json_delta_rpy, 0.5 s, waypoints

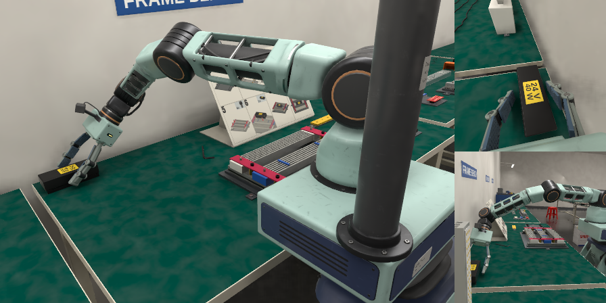R 740 277 836, 15 71 -69, 98 -1 20, 80. Base. Camera -252 499 1302, 71 -56 -43, -64 -77 -5

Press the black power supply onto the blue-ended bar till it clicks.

{"arm": {"position": {"x": 0.9, "y": 0.4, "z": 1.3}, "rotation": {"roll": 0.0, "pitch": -0.1, "yaw": -0.1}, "grip": 0.30}}
